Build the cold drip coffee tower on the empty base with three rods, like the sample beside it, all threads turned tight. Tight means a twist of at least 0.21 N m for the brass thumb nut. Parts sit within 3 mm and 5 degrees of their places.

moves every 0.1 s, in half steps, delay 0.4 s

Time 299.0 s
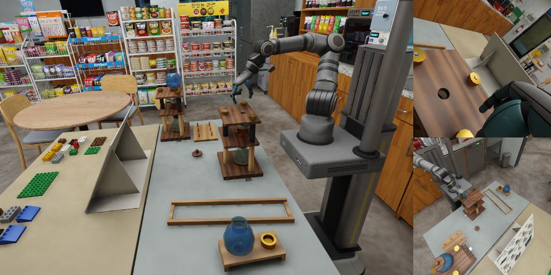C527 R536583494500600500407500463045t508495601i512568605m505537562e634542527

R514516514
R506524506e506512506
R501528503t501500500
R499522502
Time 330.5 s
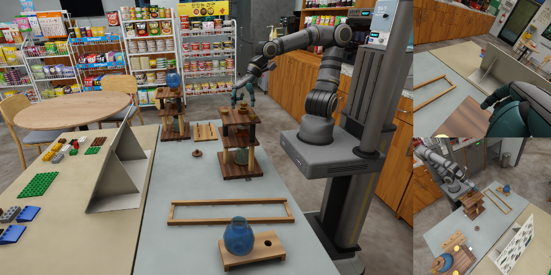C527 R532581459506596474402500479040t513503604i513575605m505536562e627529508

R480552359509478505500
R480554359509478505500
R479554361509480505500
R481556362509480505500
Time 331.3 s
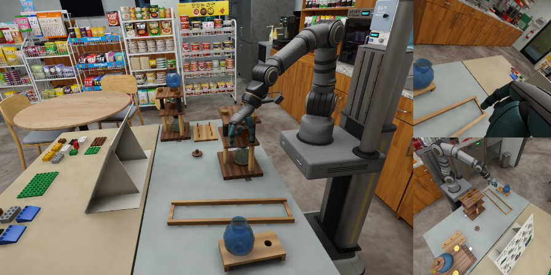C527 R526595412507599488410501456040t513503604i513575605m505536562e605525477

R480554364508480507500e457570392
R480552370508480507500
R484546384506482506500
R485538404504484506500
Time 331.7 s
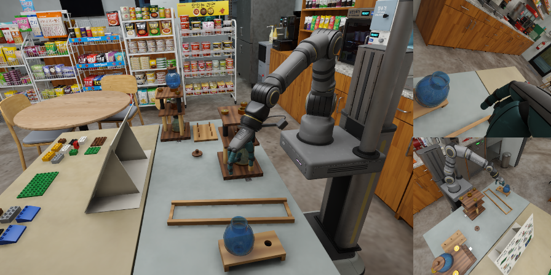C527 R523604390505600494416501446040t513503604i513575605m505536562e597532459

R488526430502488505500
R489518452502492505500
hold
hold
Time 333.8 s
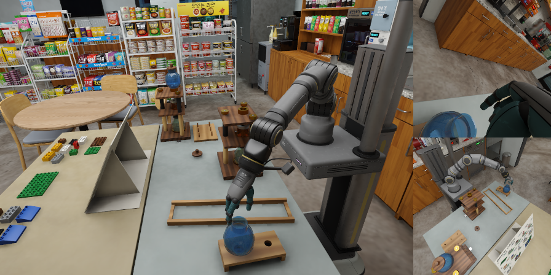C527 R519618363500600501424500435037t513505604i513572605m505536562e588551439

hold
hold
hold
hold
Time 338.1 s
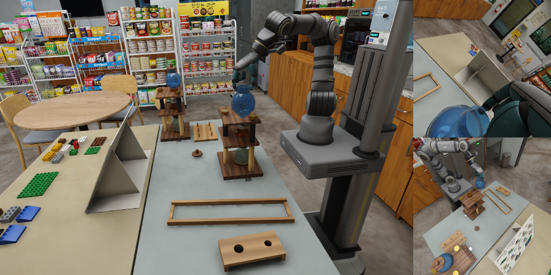C527 R532558455499600499400499494024t513514604i513564605m505537553e618528510

R507518560500512500500
R505514540500508500500
hold
hold
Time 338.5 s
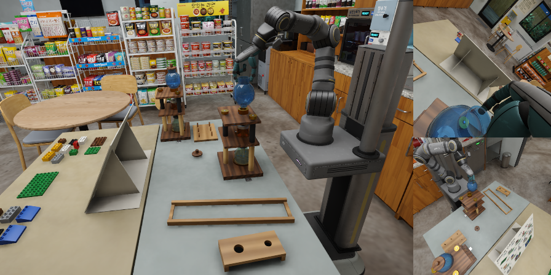C527 R535557471500600500400500505024t513514604i513564605m505537553e623532516

hold
R497498501
hold
hold
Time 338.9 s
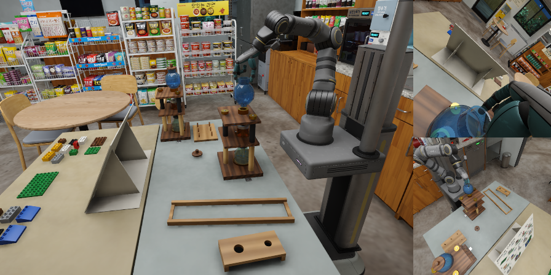C527 R536560477499600500400499510024t513514604i513564605m505537553e626533518

R497500501
hold
R497506501
R498510499
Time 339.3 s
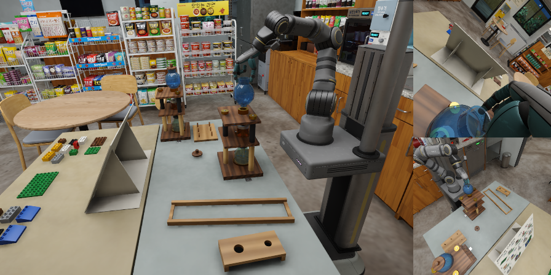C527 R535560477499600500400499510024t513514604i513564605m505537553e626533518

R500512500
R500512500
R499514502
R497514501
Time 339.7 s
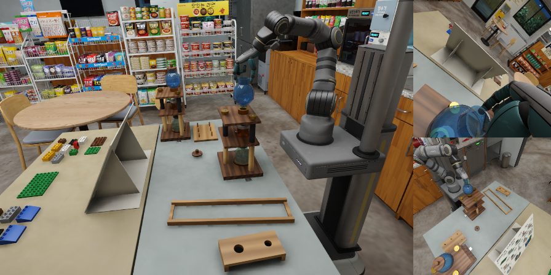C527 R535560478499600500400500510024t513514604i513564605m505537553e626533518

R497514501
R498512499
hold
Rt499518497i502481496m500500499
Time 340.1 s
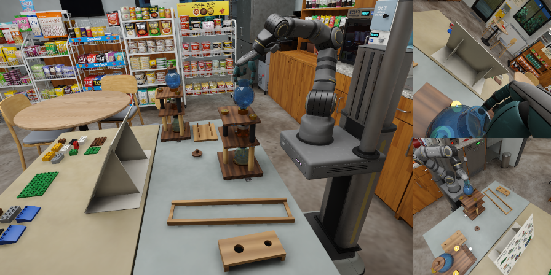C527 R535563478500600500400500510024t513514604i513564605m505537553e627534518

R497500501
hold
hold
Rt502519496i502482496
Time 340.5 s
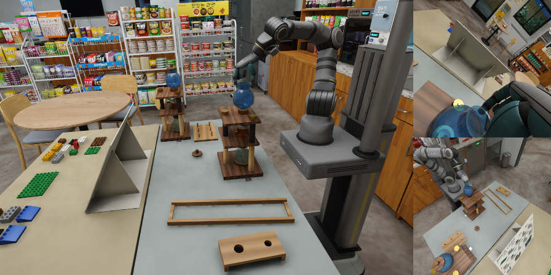C527 R535565477500600500400500510024t513514604i513564605m505537553e627534519

hold
R498500499
hold
hold
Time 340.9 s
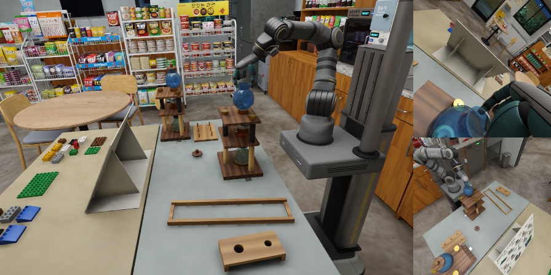C527 R535565478500600500400500510024t511513604i513564605m505537552e627534519

R498500499t501511498i501489498
Rt500502500i500498500
Rt500499500i500501500
Rt500499500i500501500
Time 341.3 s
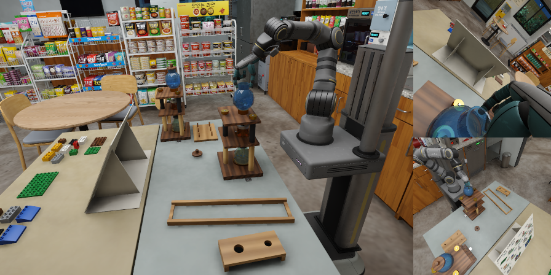C527 R535565477499600500400500510024t512514604i513564605m505537552e627534518

Rt500498500i500502500
Rt500498500i500502500
Rt500493500i500507500m500499503
Rt500492500i500508500m500500505
Rt501494500m500500505
Rm500500505
Rm500500505
hold
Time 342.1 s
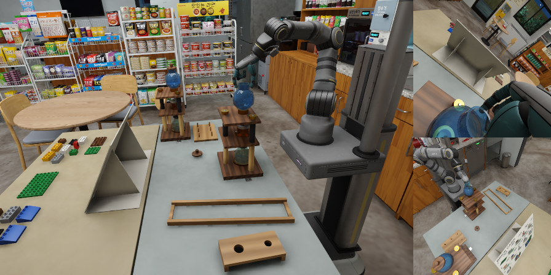C527 R535565477499600500400499510033t512508605i512570605m505537554e627534518

R499496502m500500503
R499482502
R499468502
R498458499e489496496
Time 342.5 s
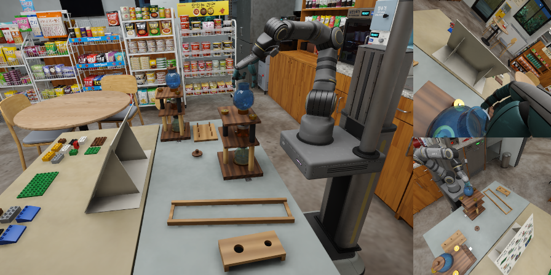C527 R535565477499600500400499510040t513503605i512575605m505537560e627534518

R498458499e489494496
R498464499e489496496
R497474501
R499484502
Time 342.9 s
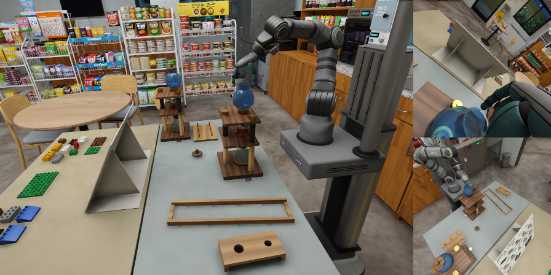C527 R535562477499600500400499510040t513503605i512575605m505537562e626533518

hold
hold
hold
hold
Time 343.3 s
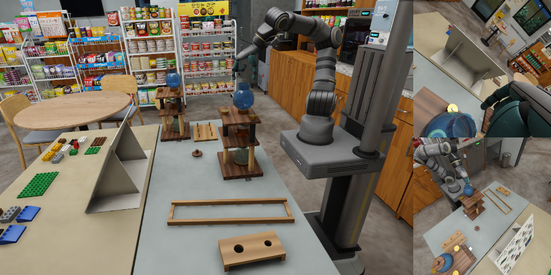C527 R535556477500600500400500510040t513503605i512575605m505537562e625533517

B501495500
B503484500
B506470500
B509458499
B511448499
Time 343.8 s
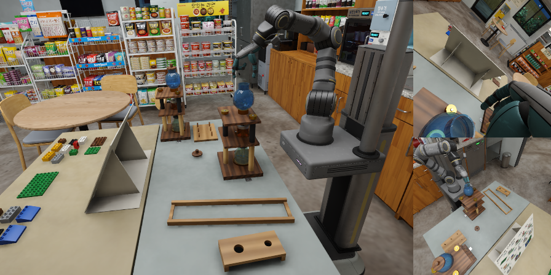C527 R535555477499600500400499510040t513503605i512575605m505537562e625533518

B512440499
R497500501 B513436500
B513436500
B513439499
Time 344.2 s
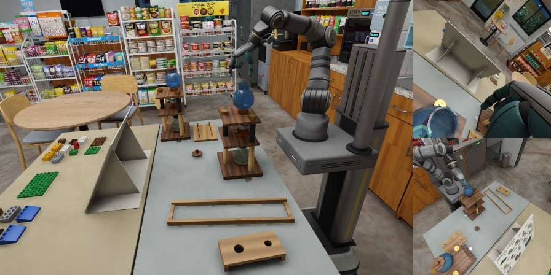C527 R531555490499600500401499510040t513503605i512575605m505537562e620533533

B511445499
B509453499
B507464500
B505477500
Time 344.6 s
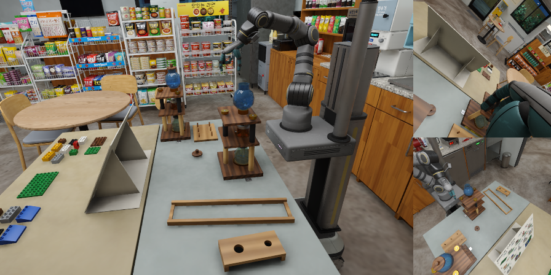C527 R523556516500600500401500510040t513503605i512575605m505537562e611533558

hold
hold
hold
hold
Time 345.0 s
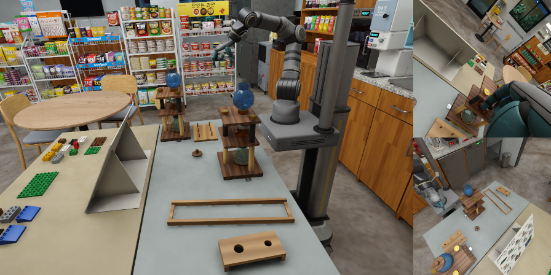C527 R517556534500600499401500510040t513503605i512575605m505537562e607533574

hold
hold
hold
R490520492500494500500t500503500i500497500
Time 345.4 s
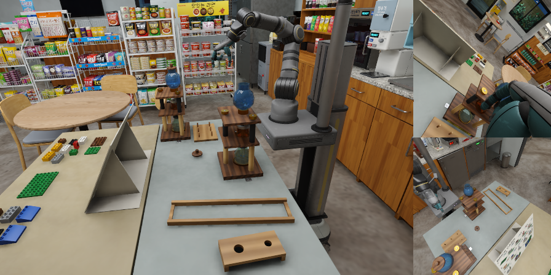C527 R517556534499600500401499510040t513503605i512575605m505537562e606533574

R483542483500486500500t500508500i500491500
R469572472500474500500t500511500i500488500
R462594463500466500500t500511500i500490500
R454610456500460500500i500495500e463498504
R453620454500458500500t500501500i500497500e453496500
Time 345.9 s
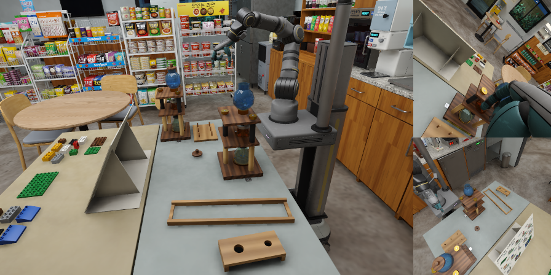C527 R516557534499600500400499509038t513504605i512574605m505537562e606533574

R451624451500456500500t500502500e443492493
R451626451500456500500t500504499i501493499e436488484
R450624450500456500500t500501500i500499500e425490478
R449624452497456501500t500501500i500501500
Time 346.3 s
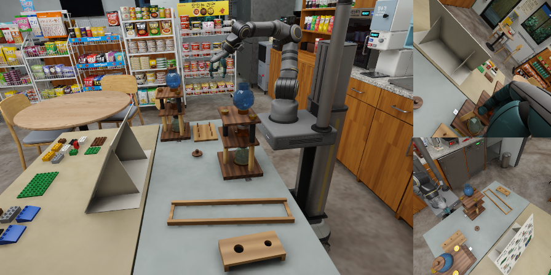C527 R510572528500600500400500490021t513516605i512563605m505537562e601532574

R449624452497456501500
R449622452499456502500
R449622452499456502500
R450624450499456502500
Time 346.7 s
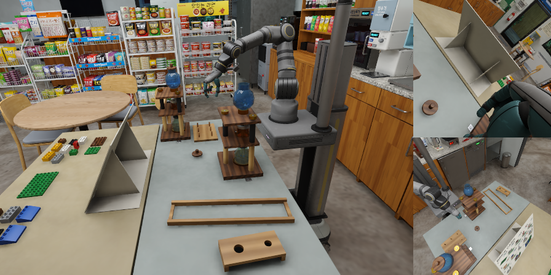C527 R502592520501600501406501466018t513517604i513559605m505537562e589531571

R450626450500456500500
R451624451500458500500
R458612458502462501500
R466594465502468501500
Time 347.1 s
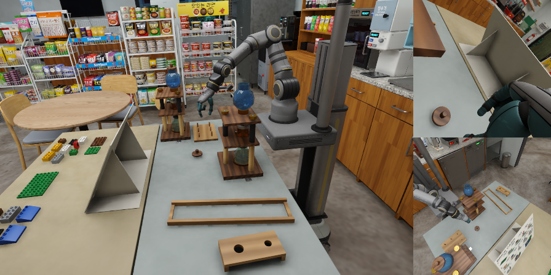C527 R494612512500600500417500444019t513517604i513562605m505537562e571535570

R475570474502476501500
R481550481500484500500
R489530490499490502500
hold
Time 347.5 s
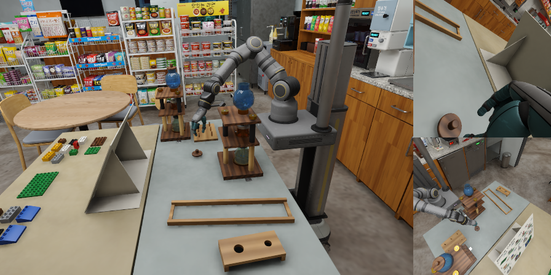C527 R487631504500600500432500427019t513517604i513562605m505537562e552549572

hold
R499500502500500500500
hold
hold
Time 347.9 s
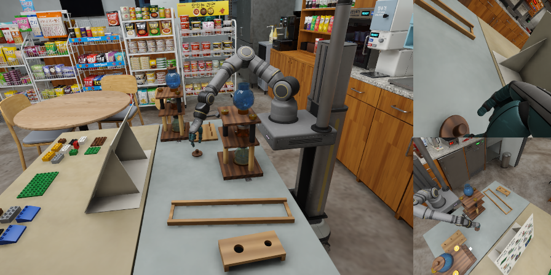C527 R484639501500600500439501421019t513517604i513562605m505537562e547556572

R500498500
hold
hold
R501498498
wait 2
R500498500
hold
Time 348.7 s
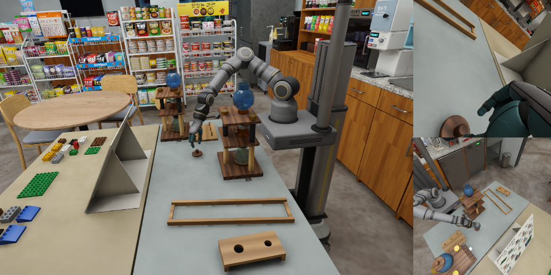C527 R484640501500600500440500420019t513517604i513562605m505537562e547556572

hold
R499520502t500502500i500497500
R499540502t501511498i501489498m500500499
R500552500t500503500i500497500m500499500
R500548500t500512497i501489497m500500499
R500530500t499496501i499504501m500500501
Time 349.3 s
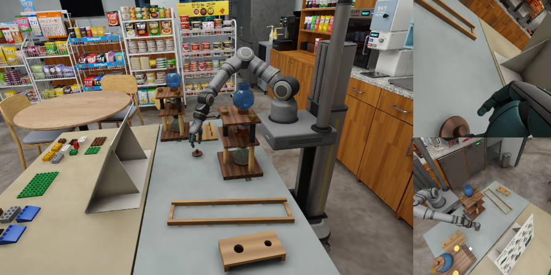C527 R484640501500600500440500420019t513518604i513561605m505537562e547556572

R501516503
Rt500493502i499507502
Ri500503500
R500500500t500499500i500501500
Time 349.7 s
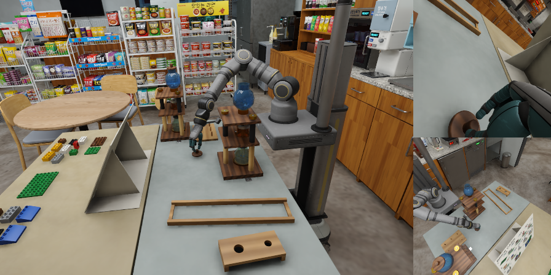C527 R484648501500600500440500420006t513526603i513553604m505536562e544559570

hold
Rt500508499i500495500
Rt500507500
Ri500494500
Rt500504500i500495500
Rt500505500i500495500
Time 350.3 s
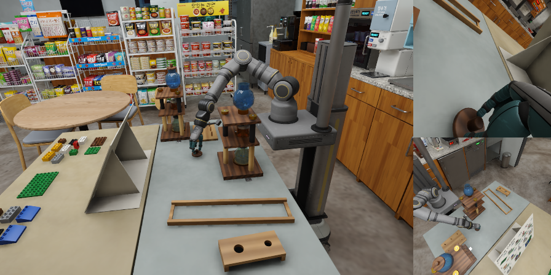C527 R484648501500600500440500420015t513520605i513559605m505537563e544559570

Rt500505500i501494500
Rt500503499i500496499
Rt501507497i502492497m500500498
Rt501510496i502490496m500500497
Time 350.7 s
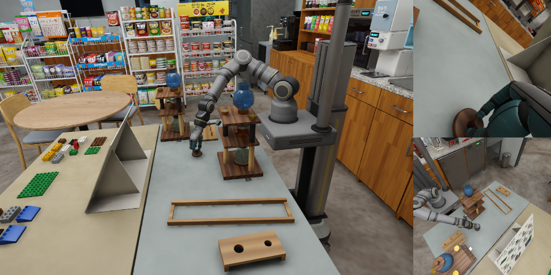C527 R484648501500600500440500420006t513526605i513553606m505537563e544559570

hold
R500486500t501511497i501490497m500500497
R500464500m500500497
R502432501
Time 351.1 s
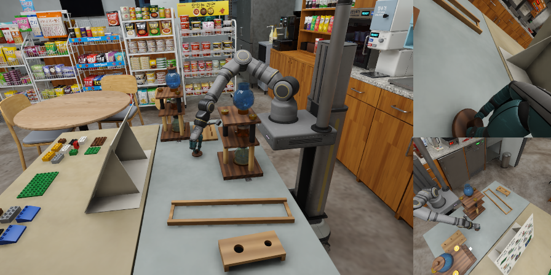C527 R484648501500600500440500420004t513527604i513551605m505537561e544559570

R507402498
R515380495500502500500t501510497m500500497
R520366490
R527362488500502500500
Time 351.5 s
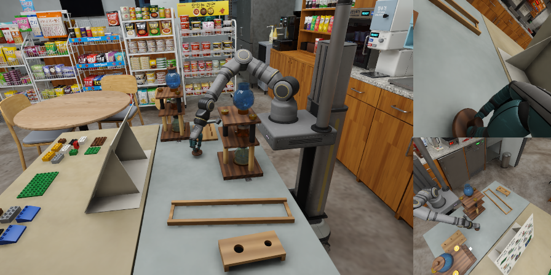C527 R484644501500600500440500420003t513528604i513551605m505537558e546557571

R532360486500502500500m500500498e554452508
R538362484500504500500
R538362482
R543364479499504497500m500501499
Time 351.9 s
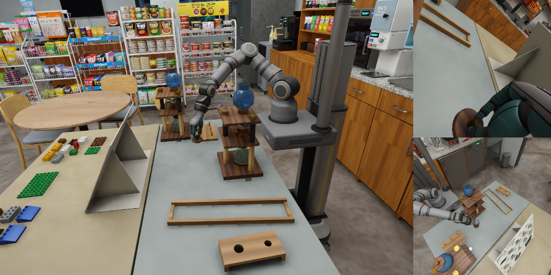C527 R486623500500600500439500421003t513528604i513551605m506537555e554549573

R548366479499504497500
R554368474501506498500
R559372472500506500500e549466488
R566376470500508500500e547470487
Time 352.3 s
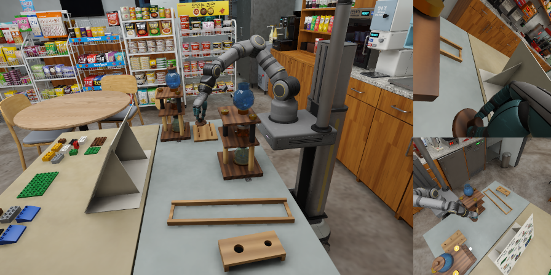C527 R493601497499600500437500422004t513528604i513551605m506537554e563541573

R571380468500508500500
R576382465500508500500
R579386462501508498500
R578394464501508498500
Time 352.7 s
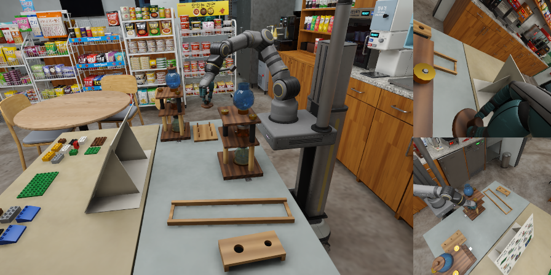C527 R502579492500600500434500424004t513528604i513551605m506538553e571535571

R573406466499508497500e522486478
R566428470e516490484
R558454474500506500500e512492489
R558480474500506500500
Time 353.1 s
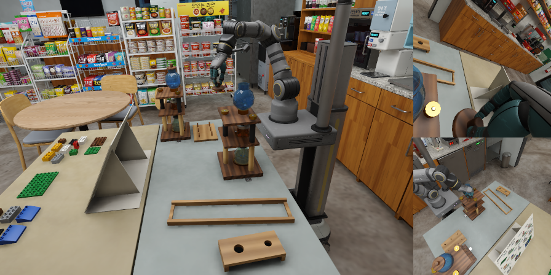C527 R515560487500600500431500428004t513528604i513551605m506538553e579531567

R561502471500506500500
R559516472500506500500
R551520476501506498500
R535516485
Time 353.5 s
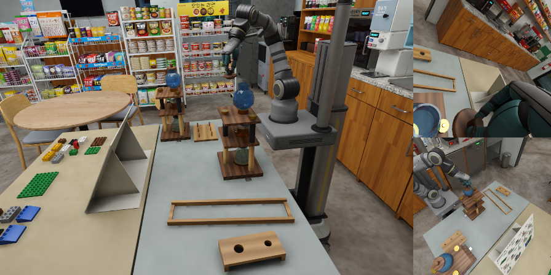C527 R525551482500600500428500430004t513528604i513551605m506538553e581529565

hold
R507502498
hold
hold
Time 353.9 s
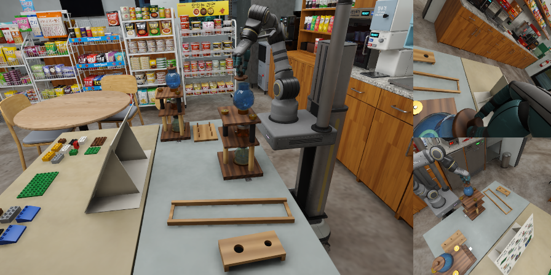C527 R534554477500600500426500433004t513528604i513551605m506538553e584529565

hold
R497500501
hold
hold
R495502502
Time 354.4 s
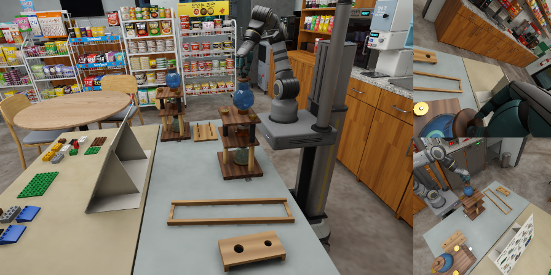C527 R535554477500600500426500433004t513528604i513551605m506538553e584529565

hold
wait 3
R499500502499500502500
R501502503501500504500
R501504503
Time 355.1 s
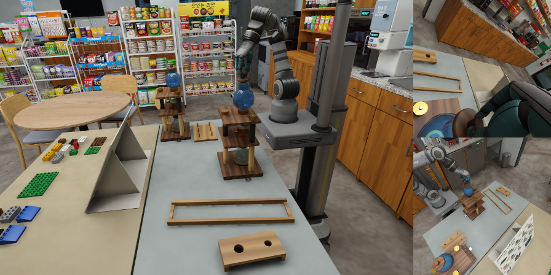C527 R535554477500600500426500433004t513528604i513551605m506538553e584529565

R502508501
R500510500
R500514500
R497514501
R497514501
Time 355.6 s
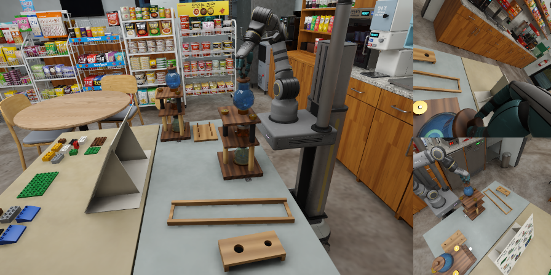C527 R535555477498600501426499433004t513528604i513551605m506538553e584529566

R497512501
R497500501
hold
hold
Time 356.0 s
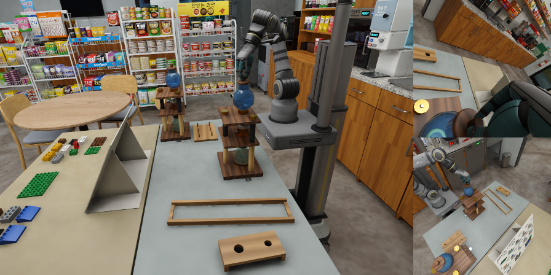C527 R535557477498600501426499433004t513528604i513551605m506538553e585529566

hold
hold
hold
Rt501508498i501491497
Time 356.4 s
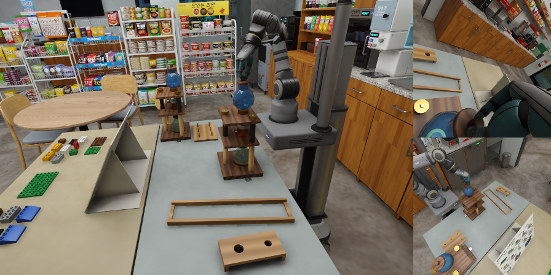C527 R535557477498600501426499433004t513528604i513551605m506538553e585529566

Rt501503499i501496499
Rt500499500i500501500
Rt500499500
Rt500499500i500502500
Rt500498500i500502500
Rt500496500i500505500
Rt500495500m500501503
Rm500498506
Rt500498500m500498506
R499498502m500499506
R499486502m500499503
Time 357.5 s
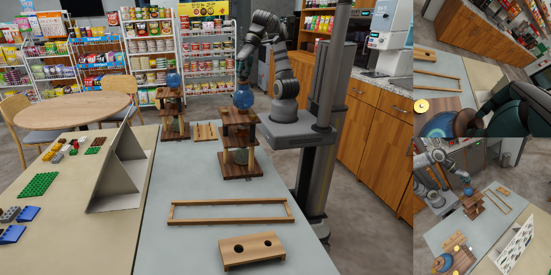C527 R535557477498600501426499433012t513523605i513556606m506538554e585529566

R499474502m500500502
R497476501499500497500m500500502
R496488501
R496508501499500497500
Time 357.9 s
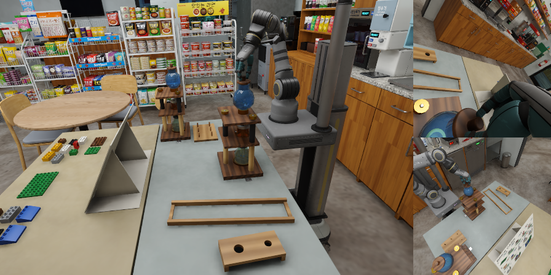C527 R535557477498600501426499433013t513521605i513558606m506536561e585529566

R497522501
R497522501
R497514501
hold
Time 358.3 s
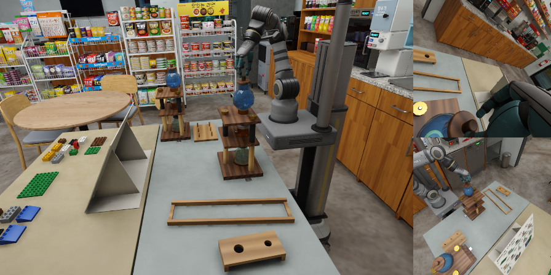C527 R535554477499600500426500433014t513521605i513558606m506536562e585529565

hold
hold
hold
R500502500
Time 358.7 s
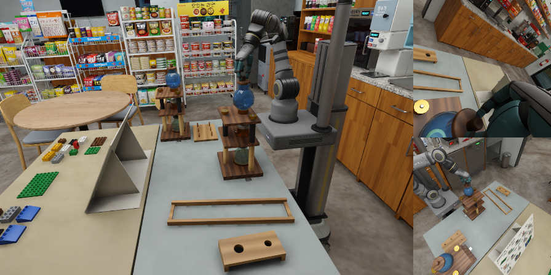C527 R535557477500600500426500433014t513521605i513558606m506536563e585529566

R500504500
R500506500
R498508499499500497500
hold
R497500501500500500500
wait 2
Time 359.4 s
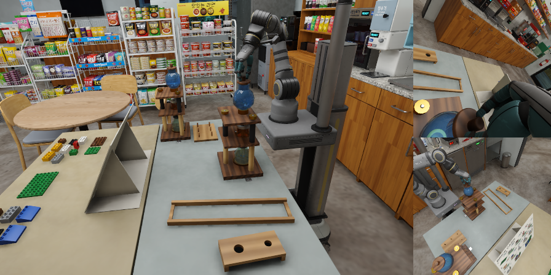C527 R535558477500600500426500433013t512521605i513558606m506536563e585529566

Rt500501500i499500500
hold
hold
R497504501
